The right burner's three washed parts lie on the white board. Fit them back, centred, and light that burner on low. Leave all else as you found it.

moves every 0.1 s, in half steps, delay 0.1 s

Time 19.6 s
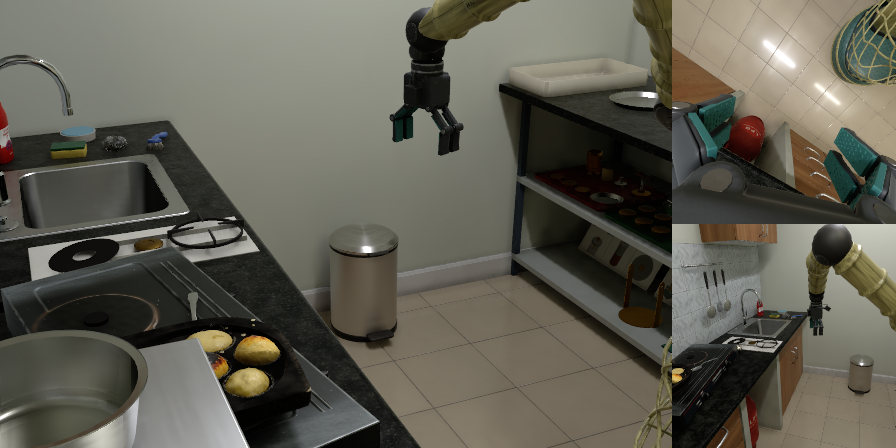C522 R543625655500600500567500425112e609518567

hold
B500500497
B501500489
B503500479
R500500502 B504500469
R500500502 B505500459
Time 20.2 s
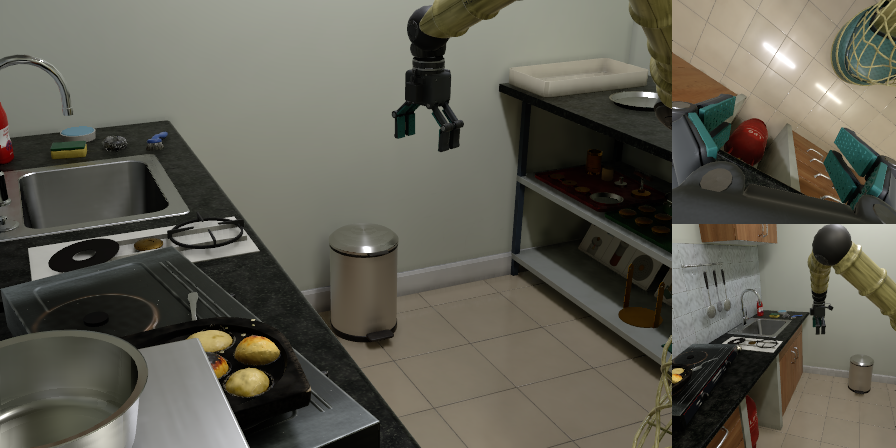C522 R545625665500600500562500422112e605518573

B507500449
R502500502 B508500441
R502500502 B508500434
B509499429
B509499425
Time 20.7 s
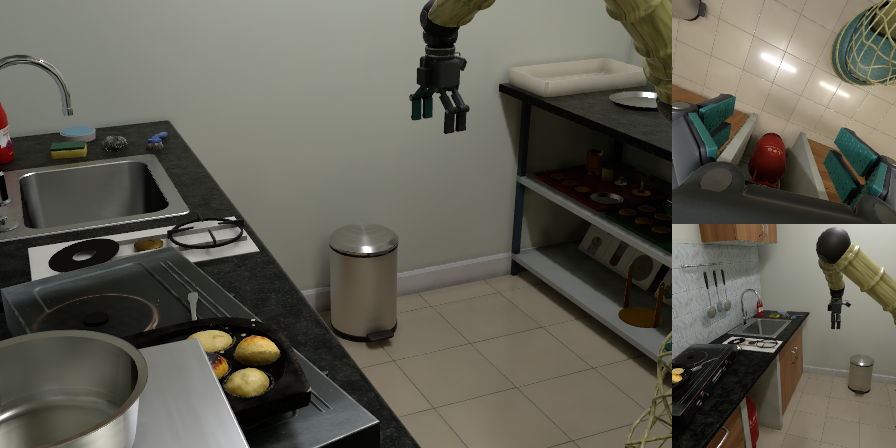C522 R556625698500600500545500411112e597518593

B510499422
B510499421
R500500500 B510499421
B510499423
B509499426
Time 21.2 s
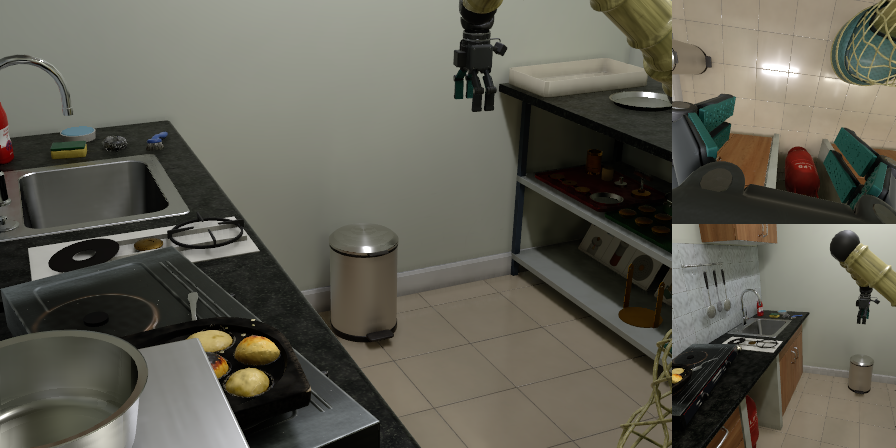C522 R583625740500600500517500401112e592517627

B509499431
B508499437
B507499444
B506500452
R499498498 B505500461
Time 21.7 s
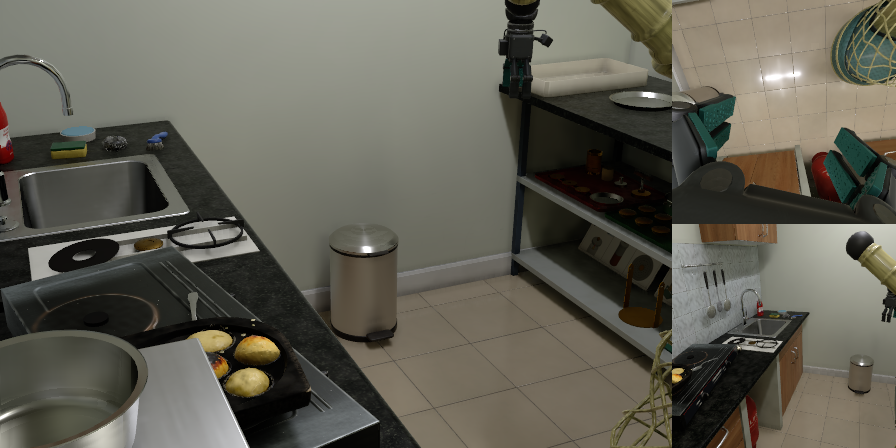C522 R616625769500600500491500400112e596517661

B504500470
B502500481
R498500497
B506500502
R497498497 B516500511
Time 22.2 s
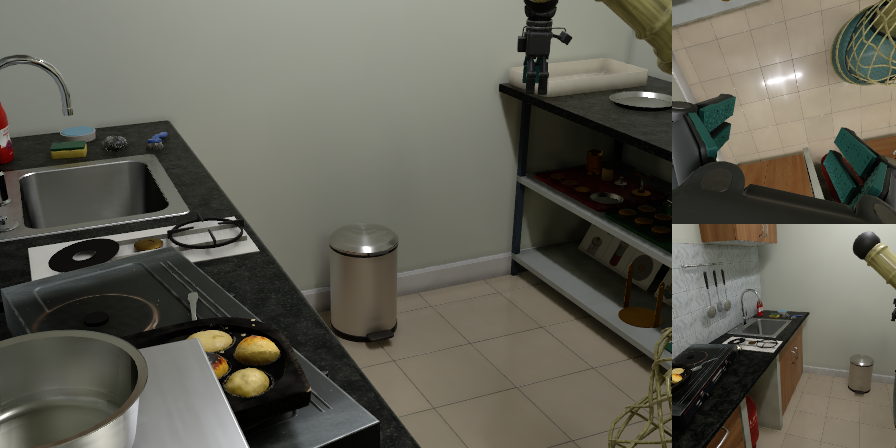C522 R624625774500600500485500401112e598518668

B527500520
B538501528
R495500496 B547501535
B554502539
B560502543
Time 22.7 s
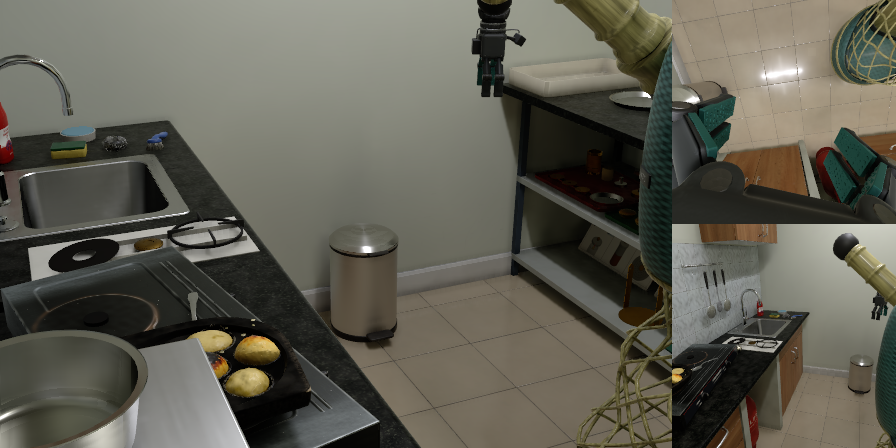C522 R589625767500600500495500400112e578518660

B564503544
B566503545
B563502543
B559502540
B554502538
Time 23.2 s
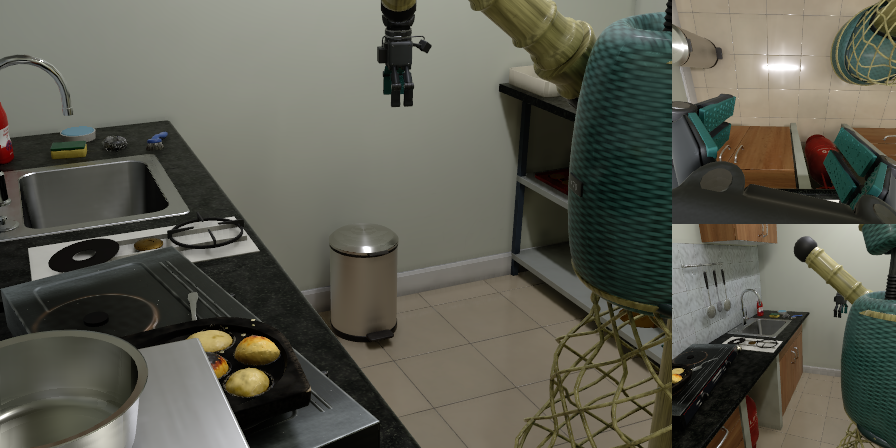C522 R531625748500600500511500401112e537518640

B546502532
B535501524
B524501515
R510496505 B512500508
hold
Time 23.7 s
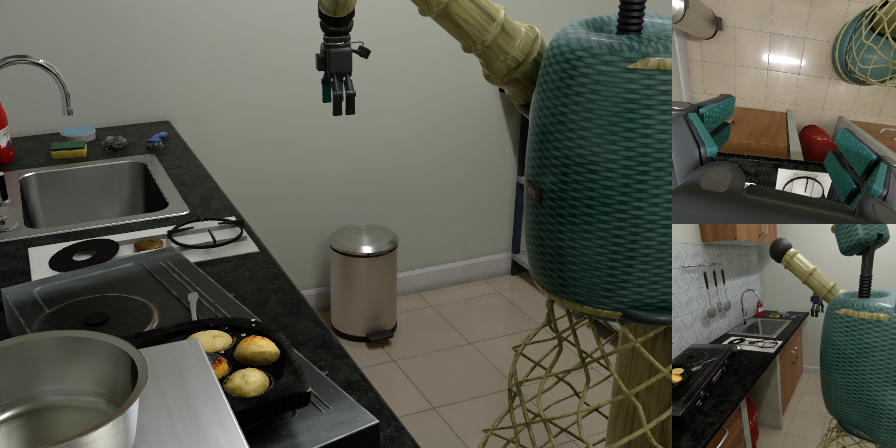C522 R499625732500600501521500402112e513518623

hold
hold
hold
hold
hold
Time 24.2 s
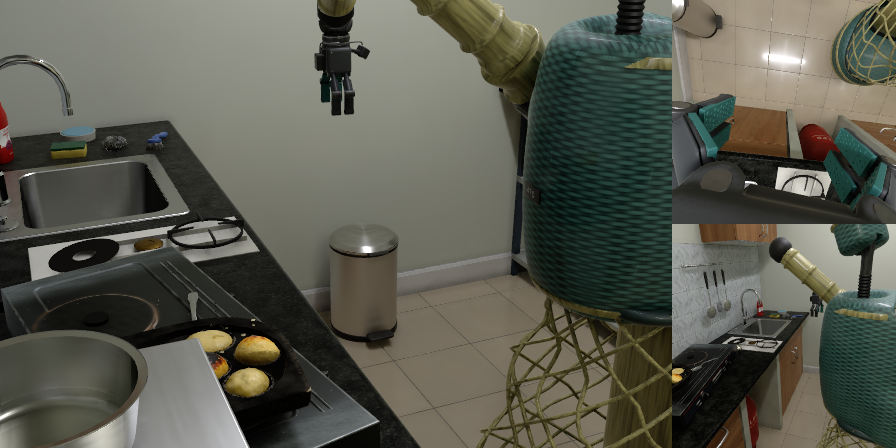C522 R499625732500600500521500402112e512518623

hold
hold
hold
hold
R496500499501498502500
R488502502501496504500
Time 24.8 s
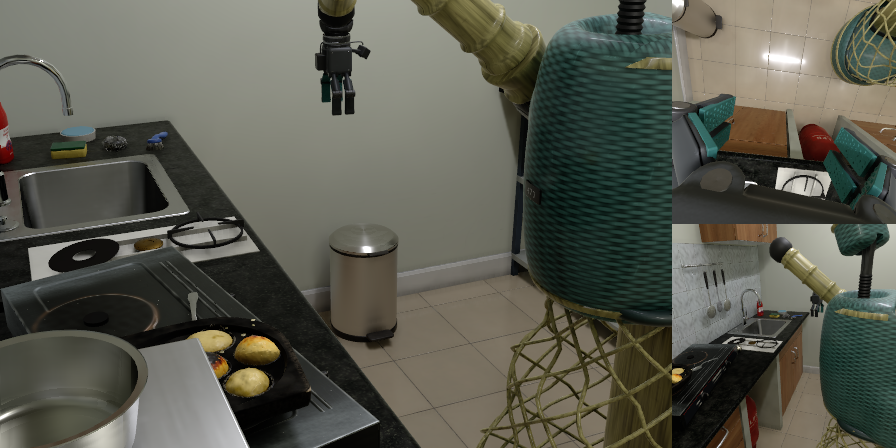C522 R499625732500600500521500402112e512518623

R480502502503494508500
R472502503506494511500
R464502506506492513500e501500497
R455502504507488515500
R447504507509488516500
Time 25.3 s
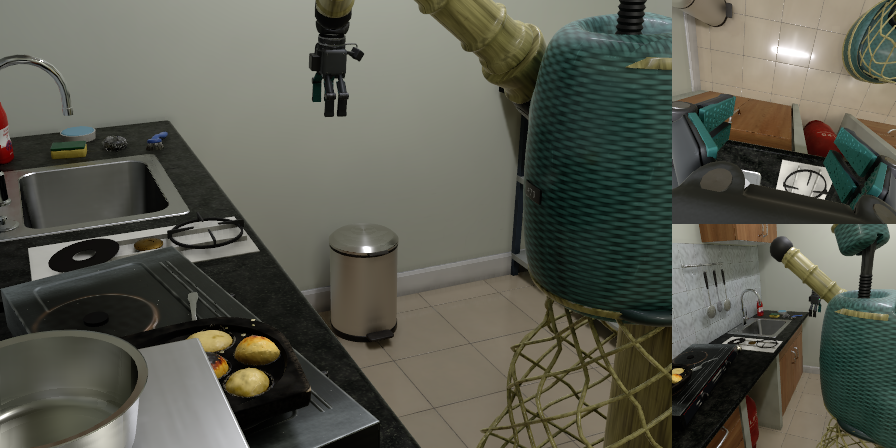C522 R493626733492600504526505404112e513517624

R444502508511488520500
R439498507513486521500e504494501
R435496507514486523500e504494499
R429494507516486524500
R425490508519486525500
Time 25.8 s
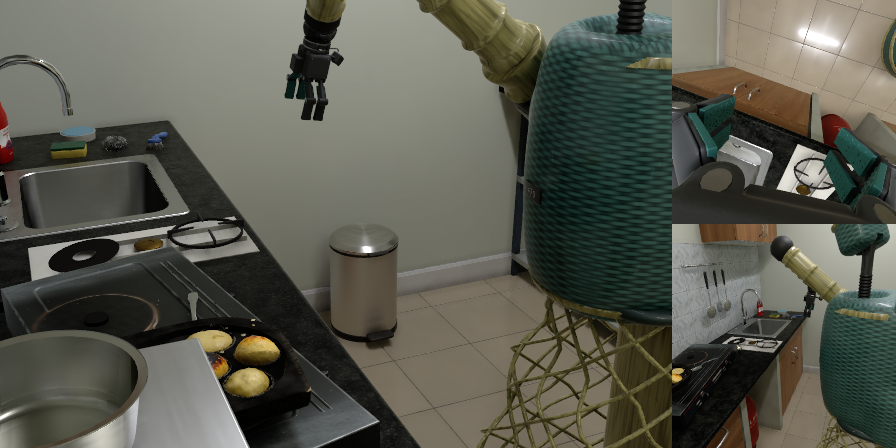C522 R476626736475596512536521409112e513516624

R425486508521486527500
R424484506521488525500e510488505
R424480506523492524500e512486504
R427478507525494523500e511488503
R432476506524496522500e509488503
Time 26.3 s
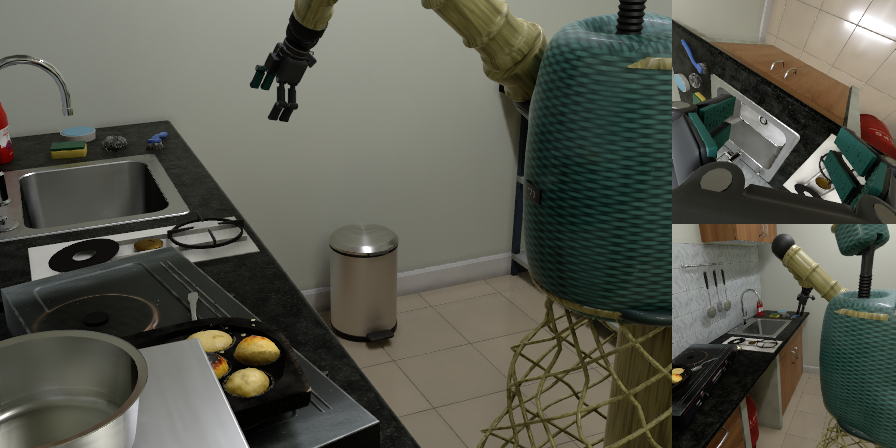C522 R456623738453585525539545420112e515514625

R438474504523498520500e509488503
R444476504525500517500e511490503
R450478502523504513500e511490501
R457480497520506510500e511490501
R465484495520508508500e508490499
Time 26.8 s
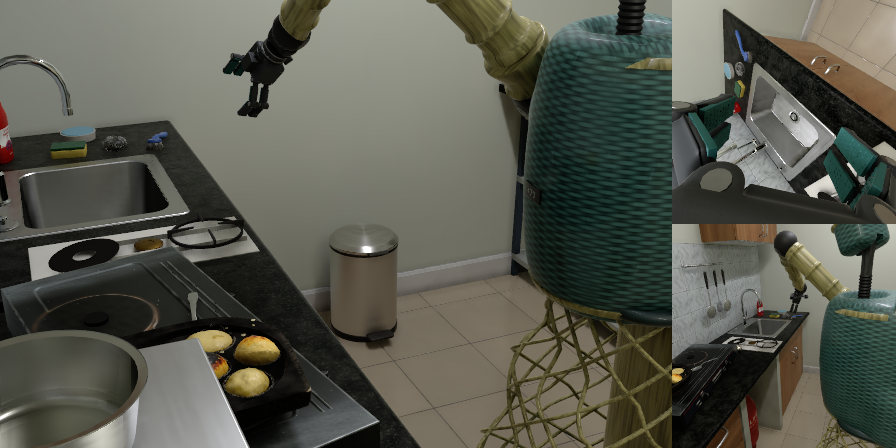C522 R439617740441569542531567433112e518511626

R472490490516512505500e508494497
R478494484513512500500e509492497
R483500480507512496500e510492499
R487506479503514495500e508492504
R487512479499518492500e503494508
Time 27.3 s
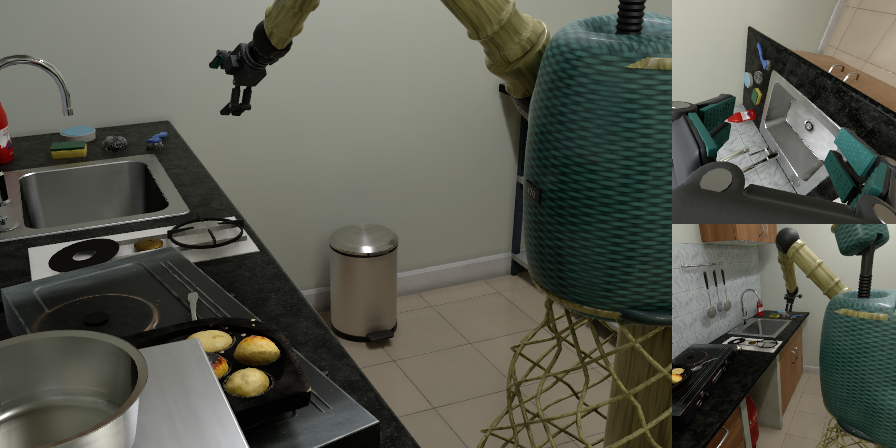C522 R431615736445562557523576439112e521508627

R488518477495518491500
R487520468489516491500e500496513
R491524461484516489500e501494516
R491526453481512487500e499496515
R490530444479510488500e498496513
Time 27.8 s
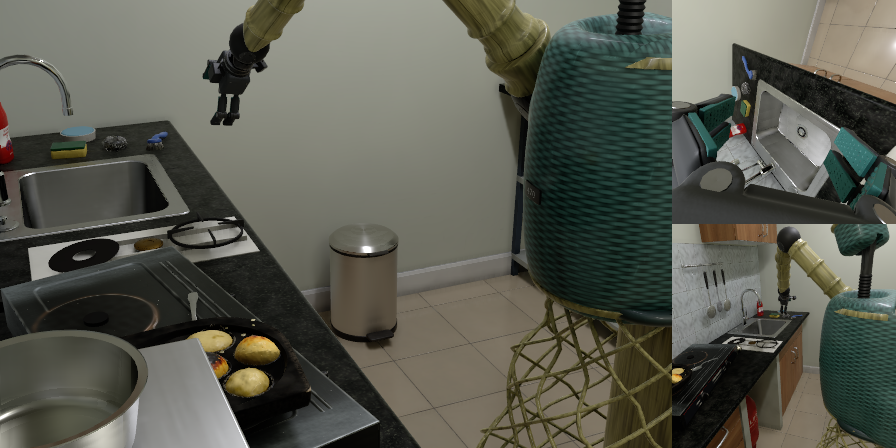C522 R428620729459570559519570431112e521507628

R489530436477508487500e499496515
R489528430473504488500e501496515
R488524426471500489500e501496515
R487520422471498489500e499496517
R486518418472498490500e499496517
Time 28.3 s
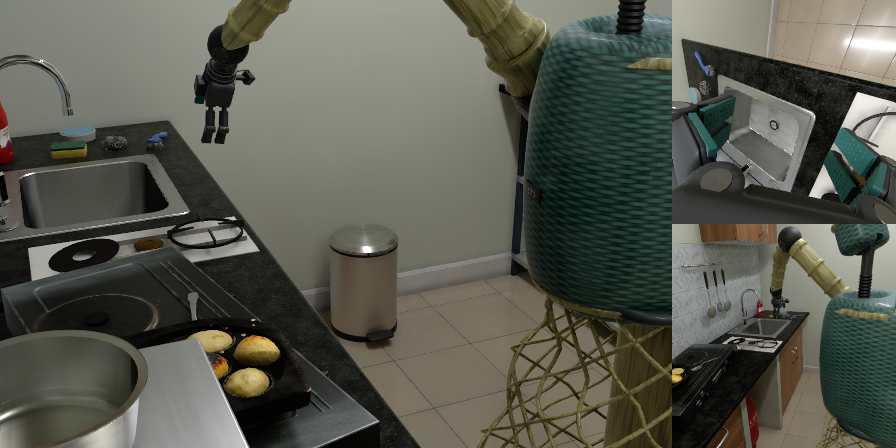C522 R425628712471585543521550416112e521507631

R484514419470496493500e499496515
R486510420470494493500e499496515
R486504425471492495500e499496515
R487502428473492496500e501496515
R486500433476492497500e500498513
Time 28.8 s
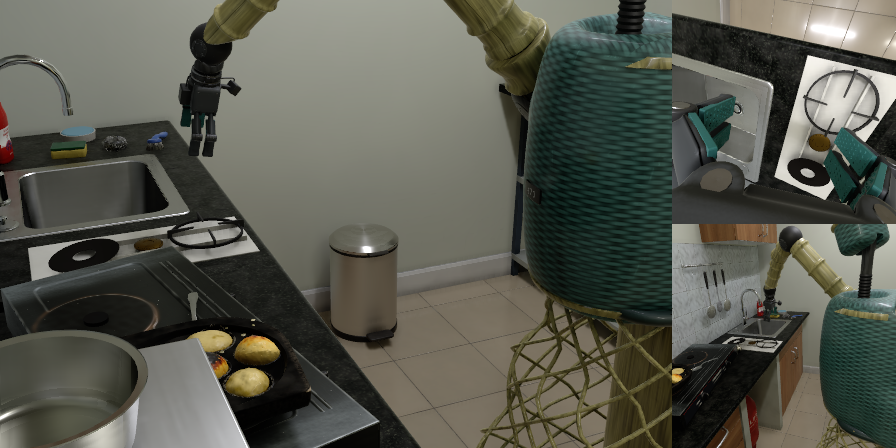C522 R421632690476595518528524407112e520506633

R486496439479494499500e500498513
R489494447480494498500e499496511
R491494454483494499500e499498511
R492494463485494501500e499498509
R495496472489496499500e501498508
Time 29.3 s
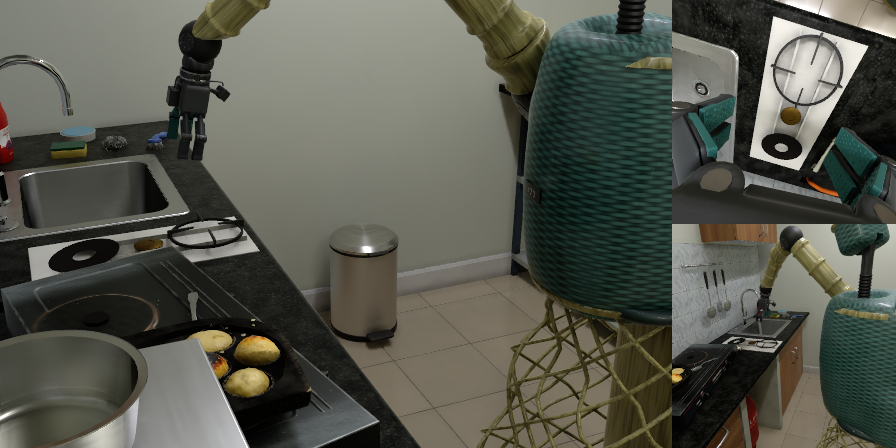C522 R417631673477597498534506406112e520506635

R498496480492496501500e500498506
R499498490e499500504
R501498496498500501500
hold
R500500500
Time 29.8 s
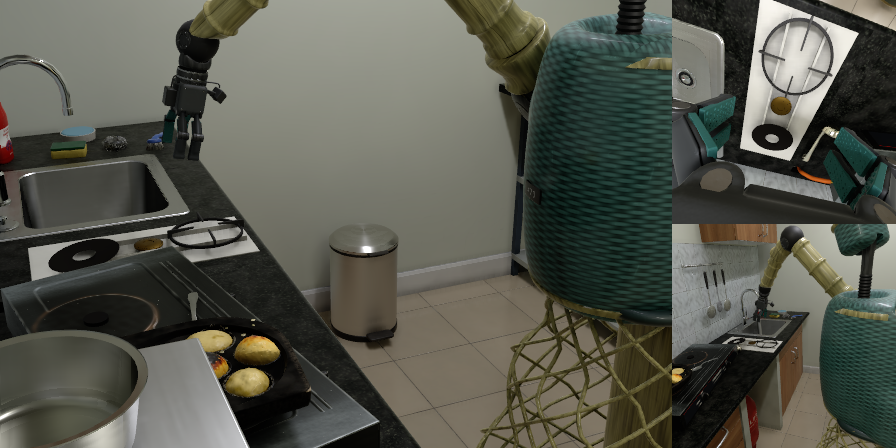C522 R416630669477597491537500407112e520506635

hold
R499500498
R491504492
R480510484
R459522471501500497500
R442530458
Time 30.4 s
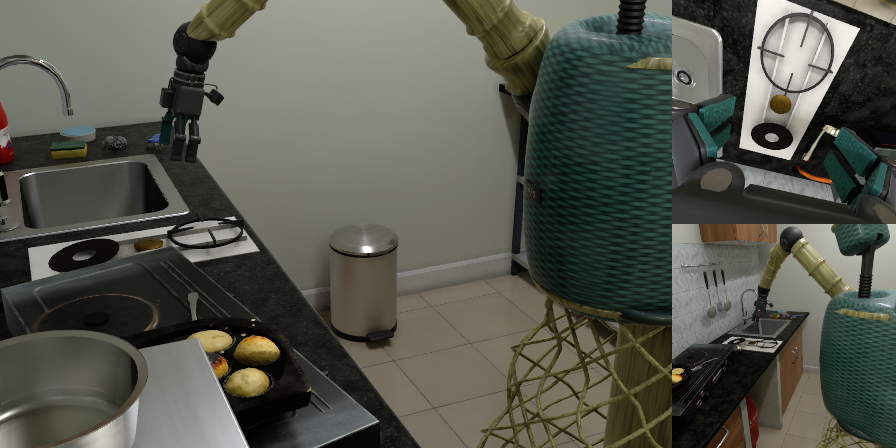C522 R414631667477597491537500407112e519507635

R432536449e454558469
R430538447500500500500
R429538445
R428540448500500500500
R428542448502500499500
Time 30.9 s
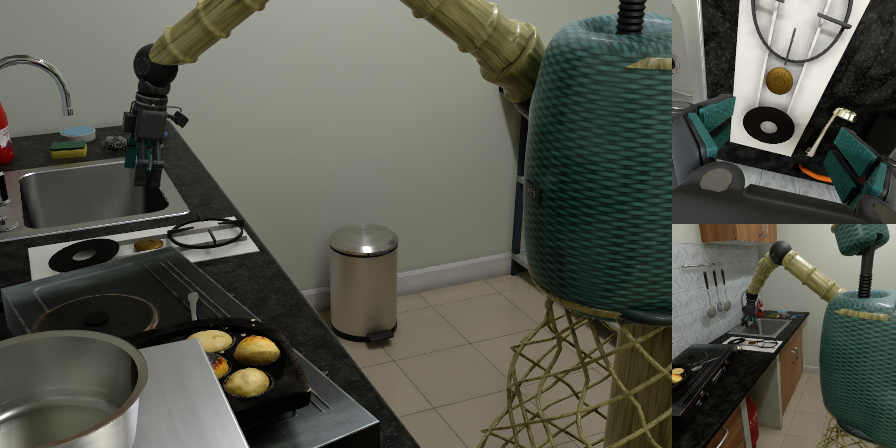C522 R396641654479597492537500407112e506523628

R430544447e455580473
R436544452500502500500
R444542457
R461534471
R477522482
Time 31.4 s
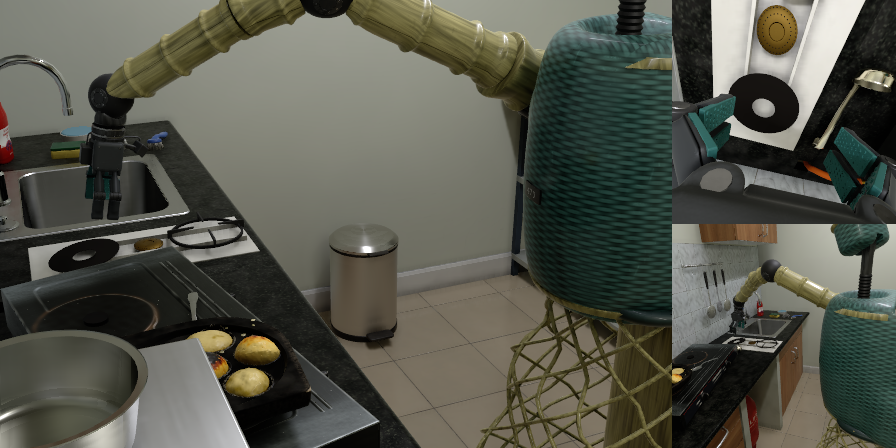C522 R378653641481598493536500407112e495544623

R491508492
R497500497
R500500500500500500500
hold
hold
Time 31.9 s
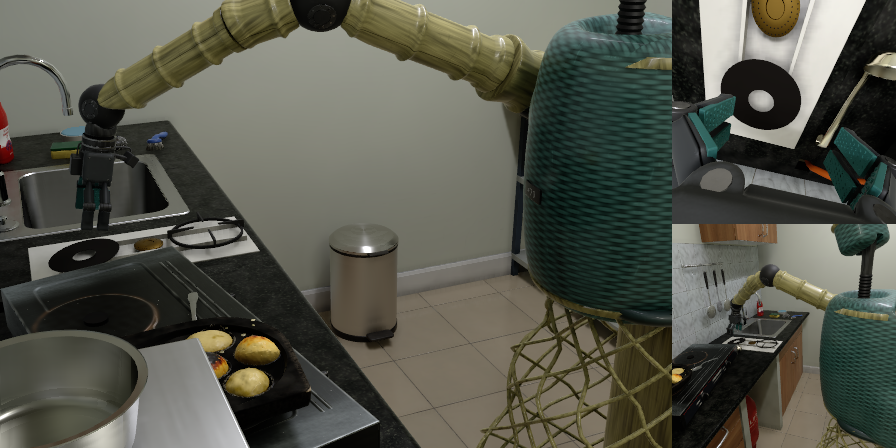C522 R375656639481598493536500407112e493548623

R497508497500500500460
R489522493500500500460
R479544488502500499460
R472558484502498499461
R472560486
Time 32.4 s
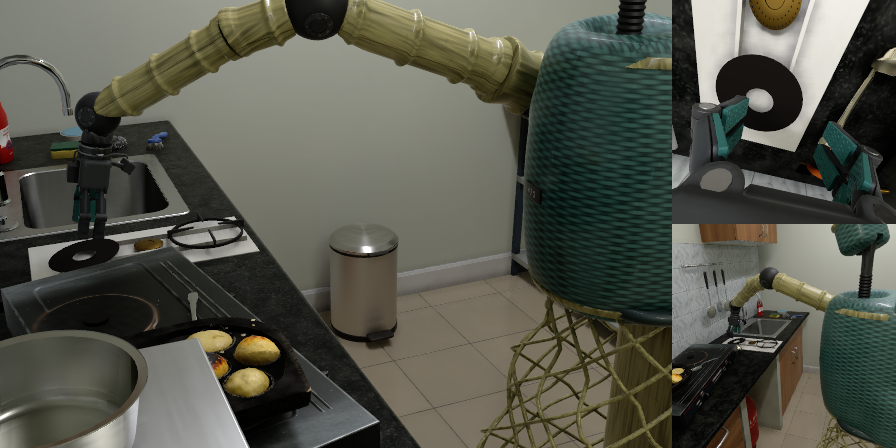C522 R372661638481598493536500407078e490553623

R477554489500500500500
R487542492
R494532496e492528496
R499518498
R499510498
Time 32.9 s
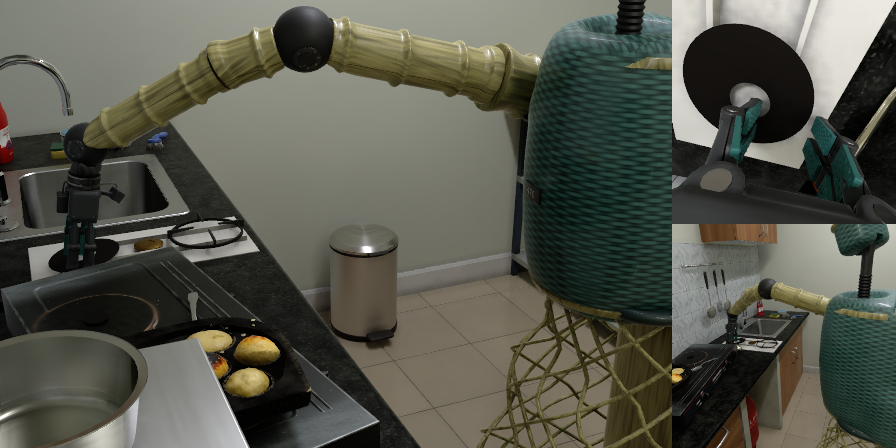C522 R367675635482598493536500407064e485566624

hold
hold
R502498499500500500472
R502498499
hold
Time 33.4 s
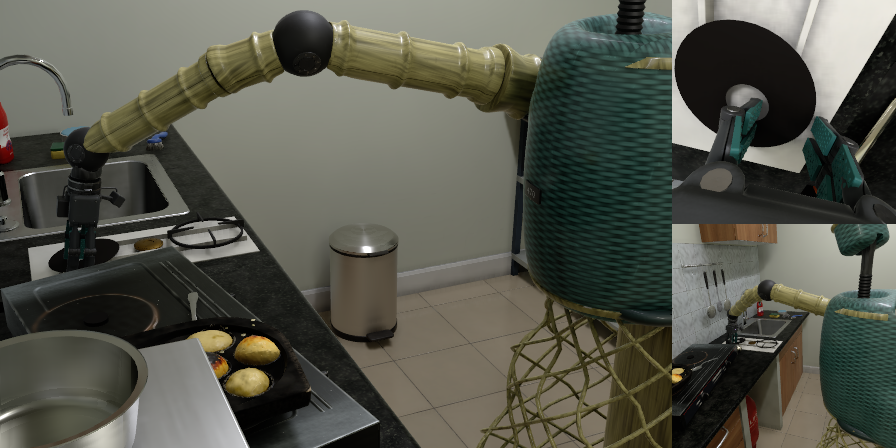C522 R367676635482598493536500407054e485567624

hold
hold
hold
R499492498
R501482497498500501500
R505464490496500501500
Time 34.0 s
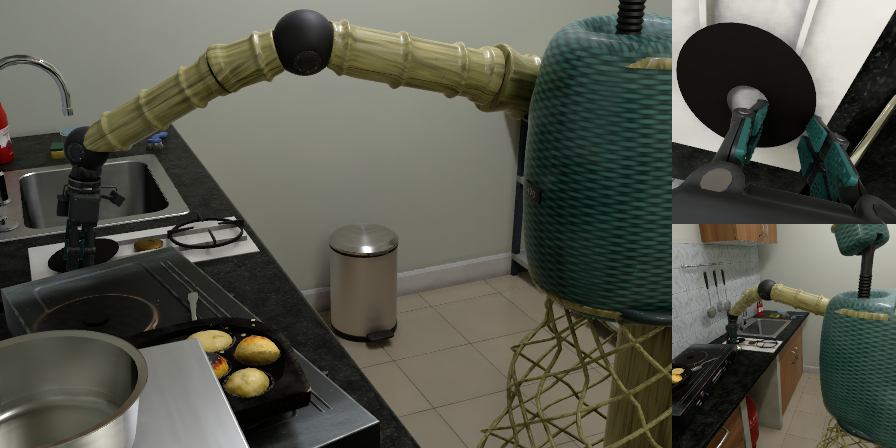C522 R367675635482598493536500407049e485567624

R508444480494500502500
R513428462494500502500
R518422446494500500500
R526426431496502499500e535448459
R530432419494502500500e540452449
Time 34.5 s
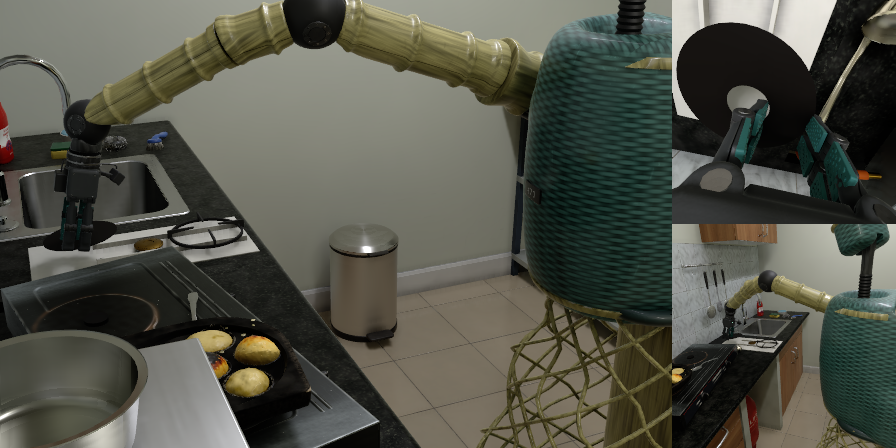C522 R370658625480597488536496407049e490555622

R531442410494500502500
R532450405494500502500
R533456403494500500500e537462465
R535462402494500500500e533460479
R535466402494500502500e530456494
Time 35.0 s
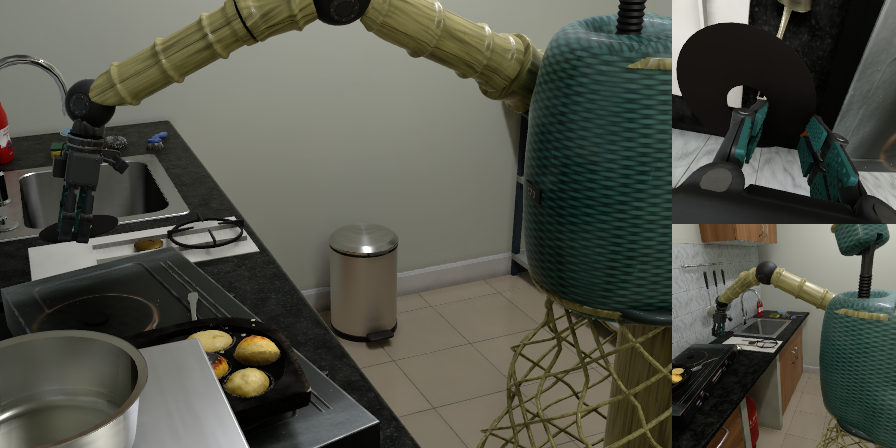C522 R379643597478596482535491407049e502541608

R536468400494500502500e526458502
R538470397494500500500e522464501
R538474397494500500500e520472496
R534478400494500500500e517478494
R533482407494500500500e513484496
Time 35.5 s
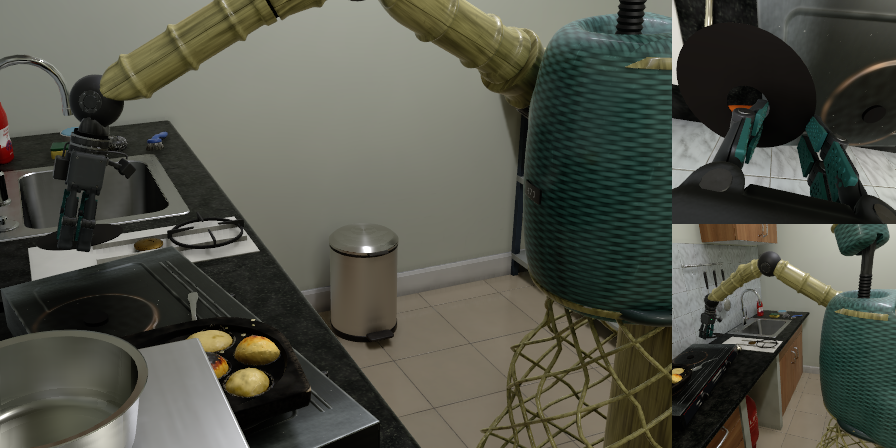C522 R388637572477595478535487407049e508533607

R524486431494500502500e508488504
R517492455e505494503
R508496480e502498499
R503498495e500498500
Re498500501
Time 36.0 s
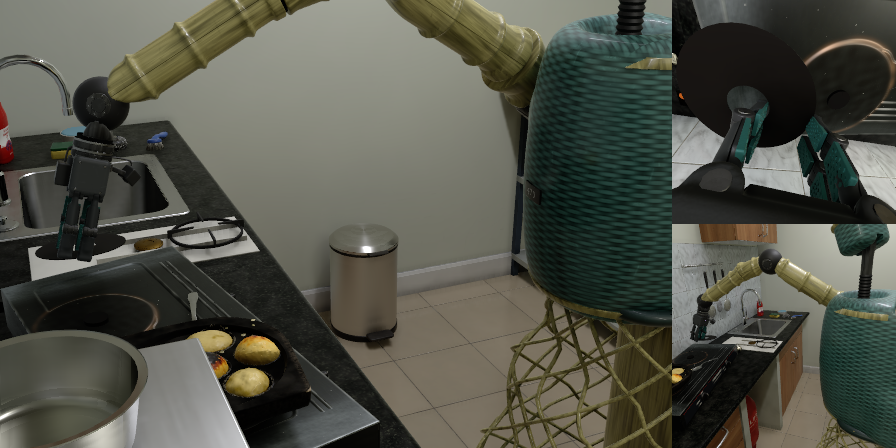C522 R392634559476594475535485408049e510530606

R500500500
R501500497
R506502487
R511504471e503502495
R522506444e503504491
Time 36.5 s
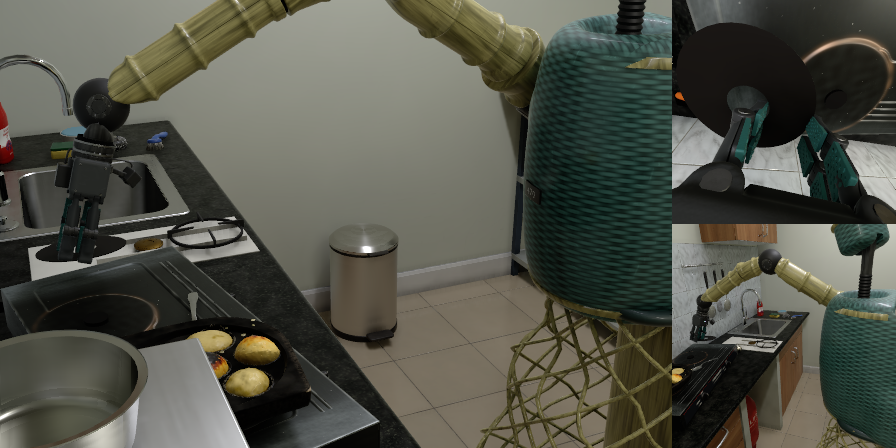C522 R393635557476594475535484408049e511530605

R530510425e503506489
R536512412e500510487
R538514410e499514484
R534522417498500501500e497518484
R529530427e491522486
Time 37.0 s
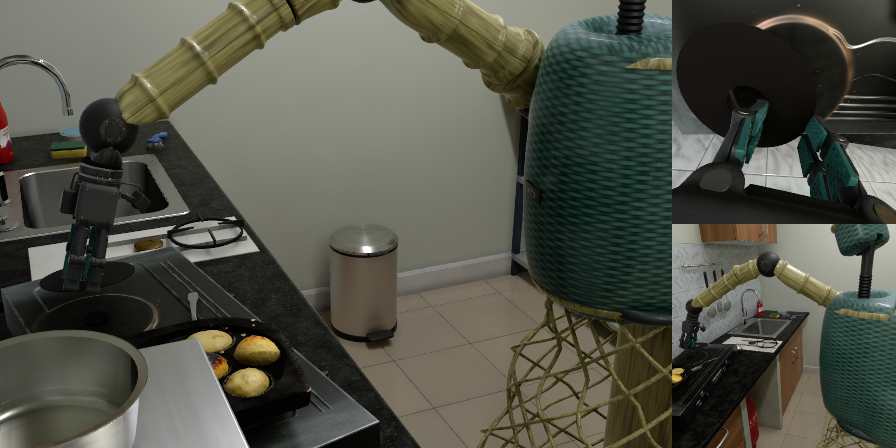C522 R402639533476594476535485407049e511534601

R520532447e492524488
R513530468e490520495
R508524485e487514504
R503518497e488510508
R503514501
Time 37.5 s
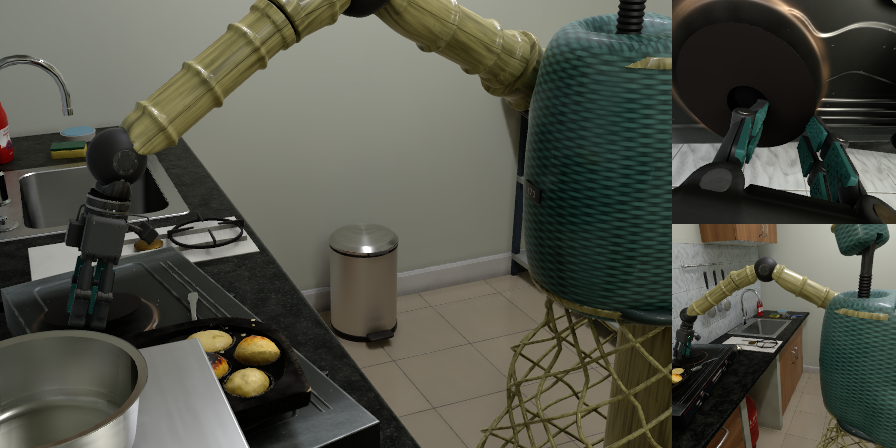C522 R405646525476594475535484408049e508538600

R500510500500500500510
R500502500500500500509
hold
hold
hold
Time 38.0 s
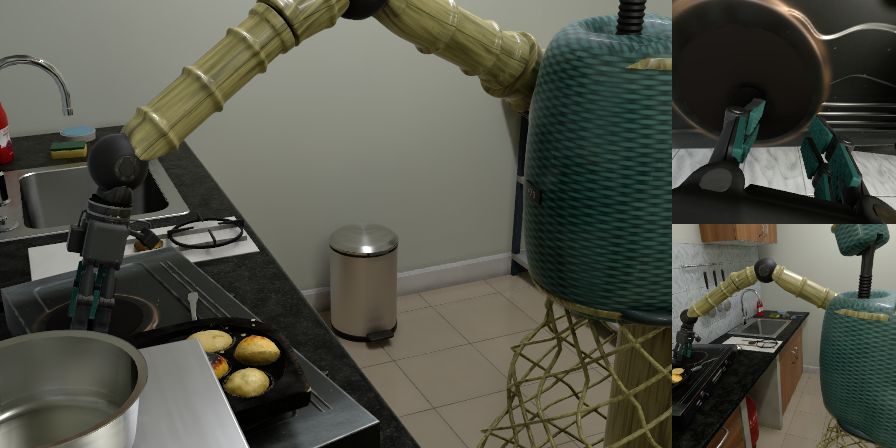C522 R405648525476594475535484408058e508539600

R500490500
R500476500
R500456500
R500446500
R500452500
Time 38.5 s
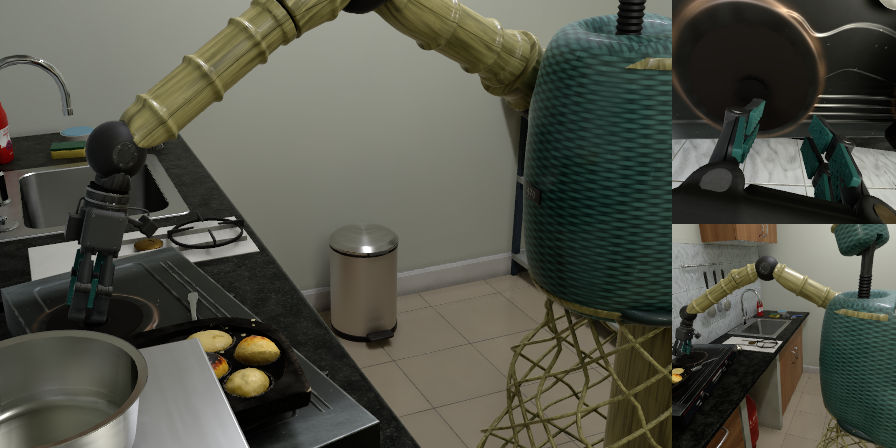C522 R405642525476594475535484408058e509537601

R500468500
R500486500
hold
hold
R500494513500494500510
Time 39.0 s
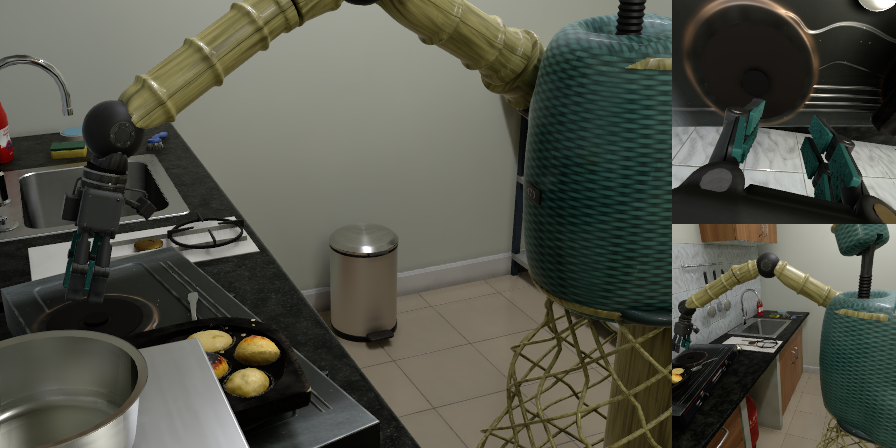C522 R405636525476594475535484408058e510534602

R499490530502488499500
R496486558504482501500
R493488582506474500500
R493494599508468499500
R493504606508466499500
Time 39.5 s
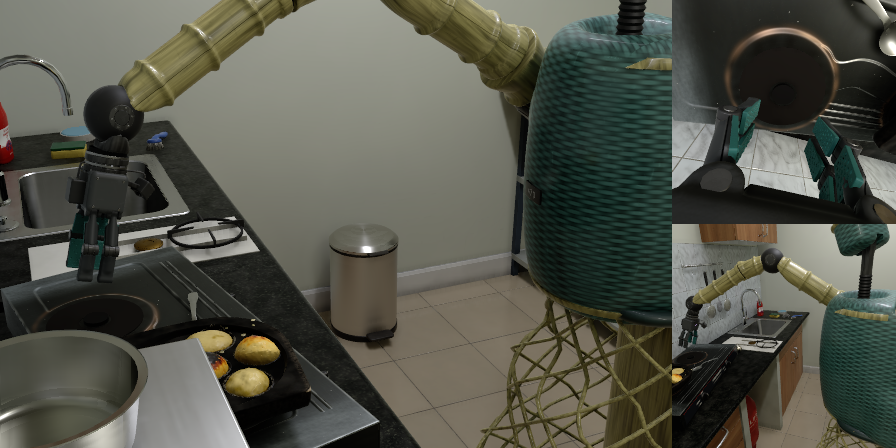C522 R404633539480595475550488414068e508529612

R490508604508466499500
R490508604508468499500
R492510604509468501500
R492512604509466501500
R492514604510466499500
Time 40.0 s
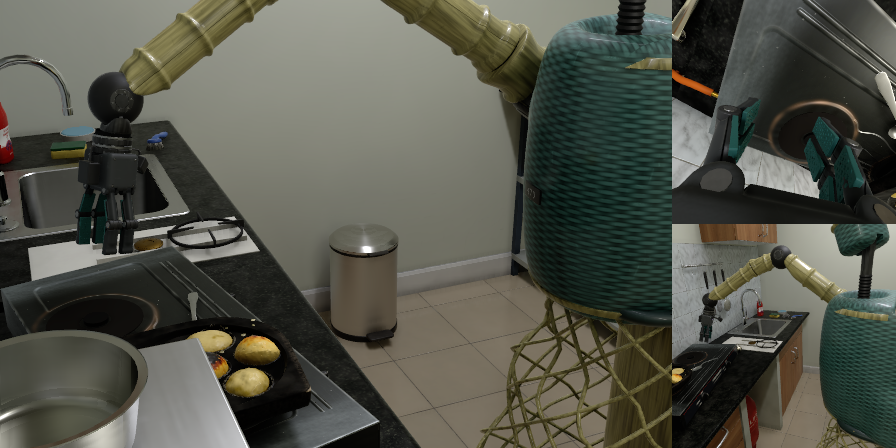C522 R403636568487596477575494434068e502526635

R491516606510468499500
R490518604508468499500
R492518604508468499500
R492518604509468501500
R492520604511466501500
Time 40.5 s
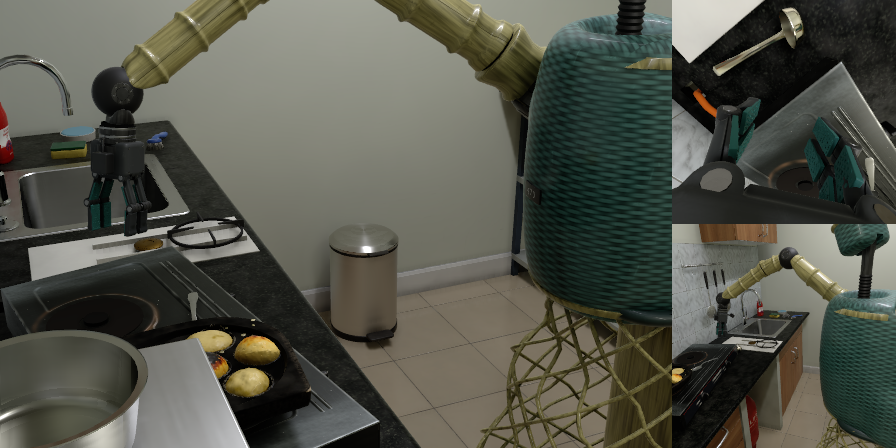C522 R400640597494598481591498460068e498528656

R492522602511466501500
R491524602508468499500
R491526602508468499500
R492528602509466501500
R493530599509466501500
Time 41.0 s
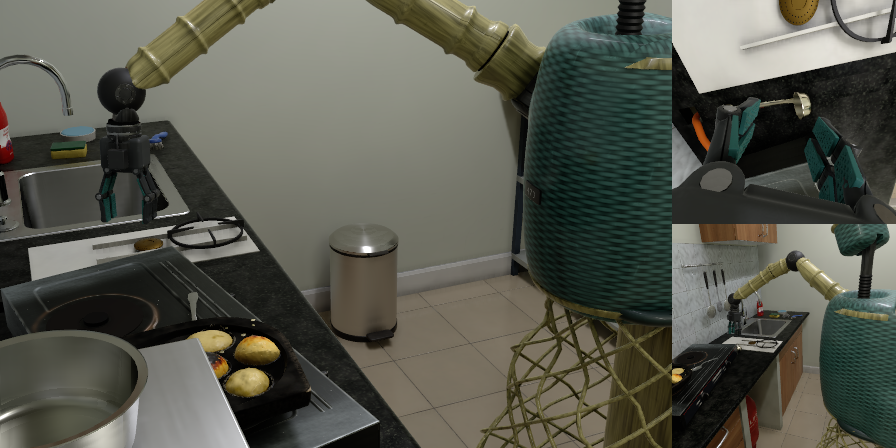C522 R398647626498599488600501491068e496532674

R493530599509468501500
R492534597511468501500
R493542595511468501500
R493548582508468499500
R495548567508470499500
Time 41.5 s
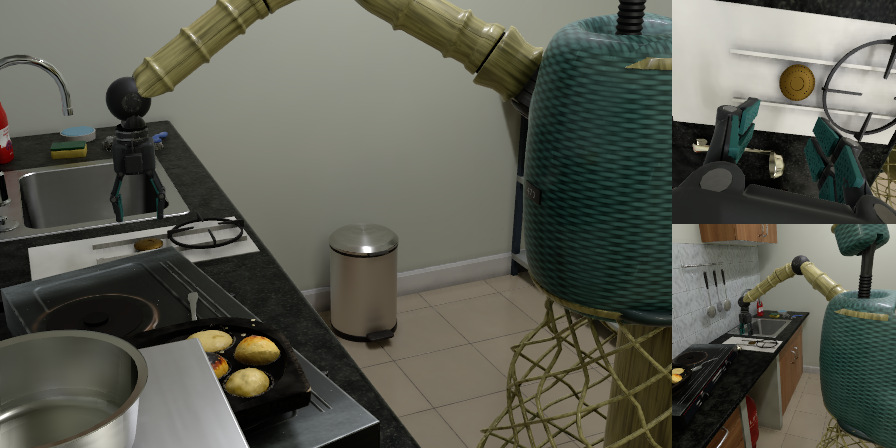C522 R397657652500600496598501522068e495539688

R495538544507478502500
R499526521504486501500
R500510506
hold
hold
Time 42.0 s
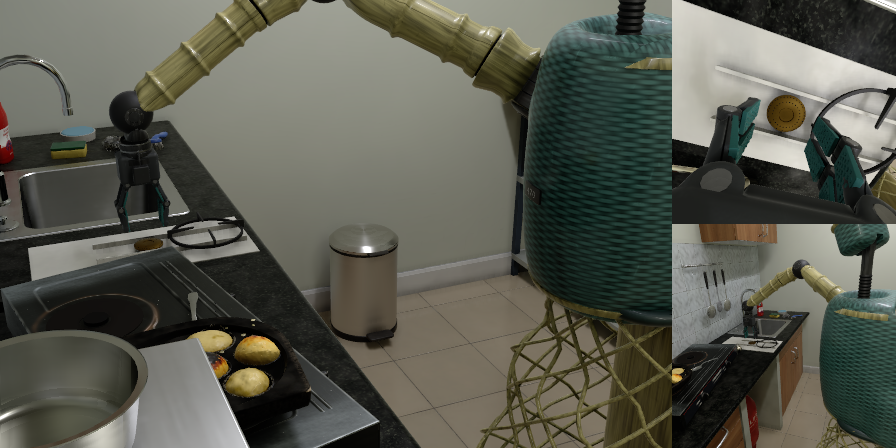C522 R396665661501600500593499536068e493545693

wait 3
R501498497
hold
R501498497
hold
hold
R501512497
R503526497
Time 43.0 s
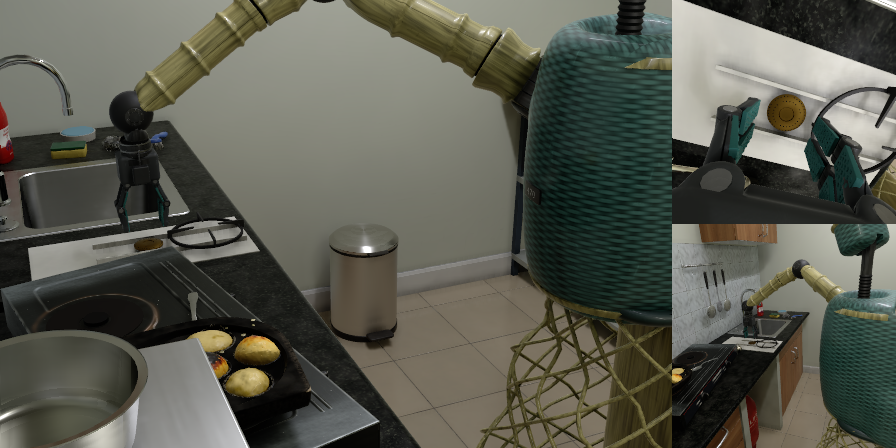C522 R396666660501600500593500536068e493545692

R501534497
R499534498
R499532498
R502528499
R504520501
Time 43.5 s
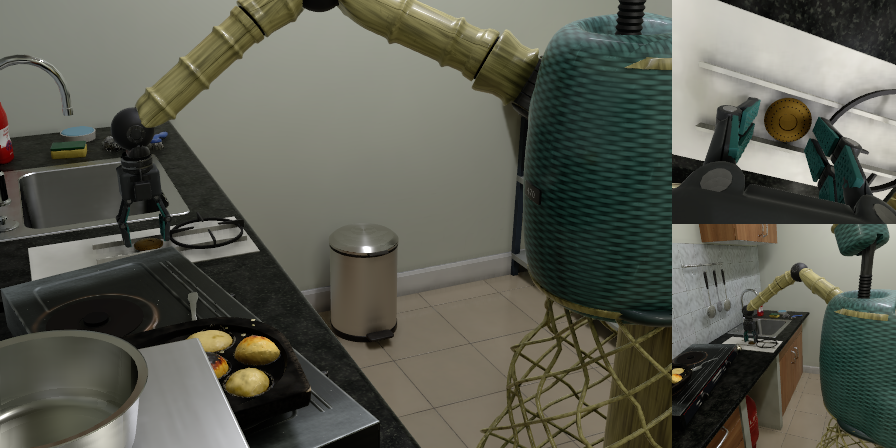C522 R396674660501600500593499536068e491549691

R504512501
R503510501
R502508499
hold
hold
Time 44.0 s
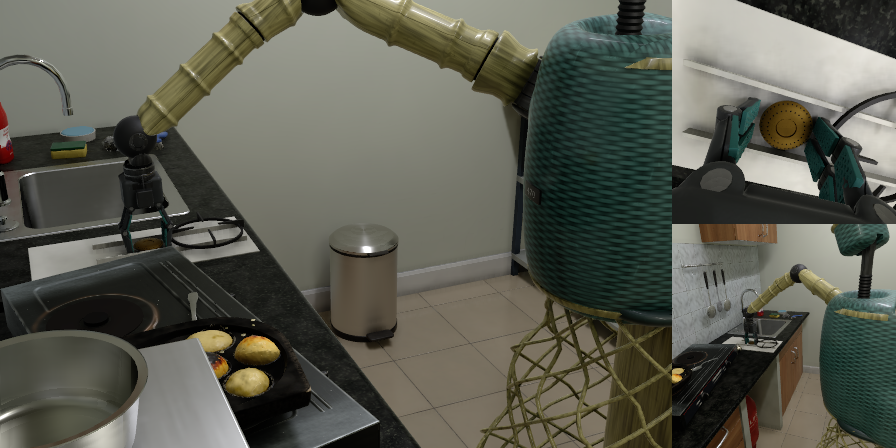C522 R396678660501600500593499536068e490551691

R502500499501500502480
hold
R499498498500500500500
hold
hold
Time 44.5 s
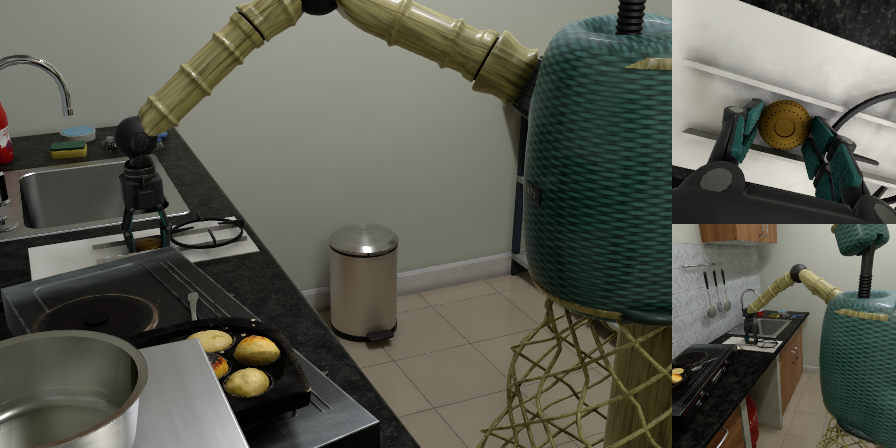C522 R396678660500600500593500536060e490551691

R502498499
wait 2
R500490500e503498508
R500480500
R502466499
R501452497
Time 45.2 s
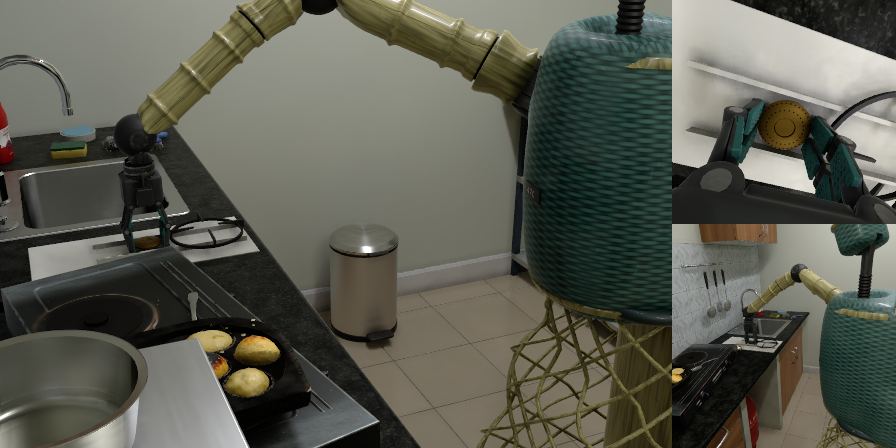C522 R396676660500600500593500536060e491550692

R501438491
R502430480
R503426459
R505426439
R506434422
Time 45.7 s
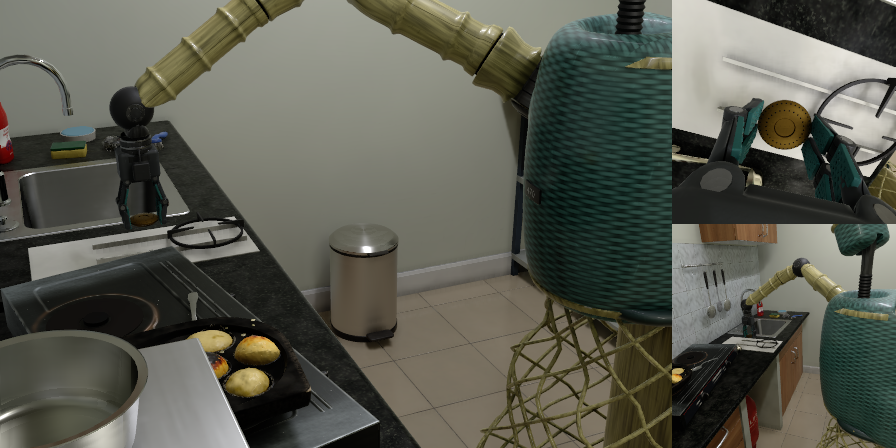C522 R397660656500600500593500536060e495541691

R508444409
R507456401
R508462396
R509468394e498492442
R509472392
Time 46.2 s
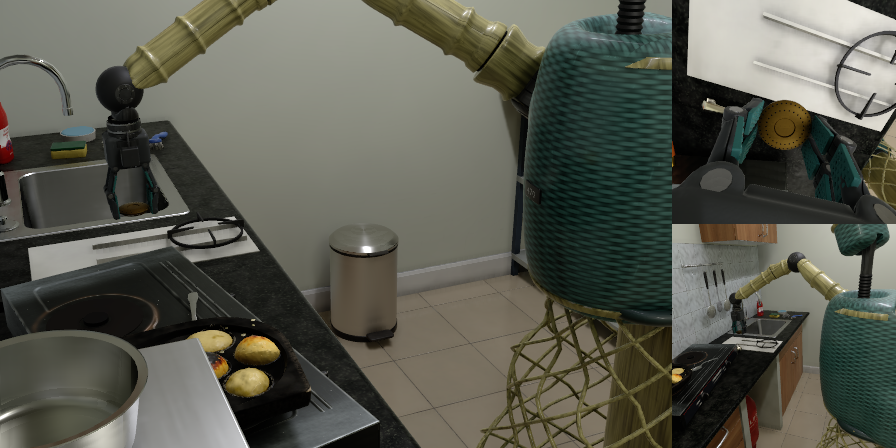C522 R398646631500600500593500536060e496534676

R509478394
R509482392
R508486392
R510488391
R509488392
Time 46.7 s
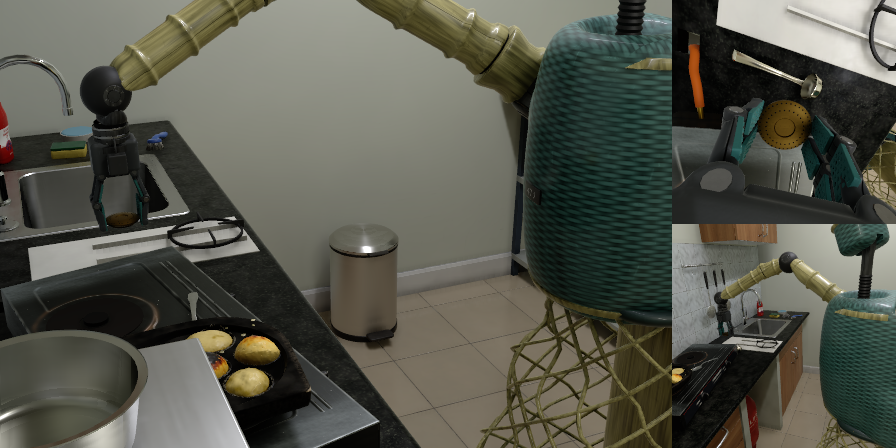C522 R400640599500600500593500536060e495534653

R509492392
R510498389
R508500390
R508502390
R510506391
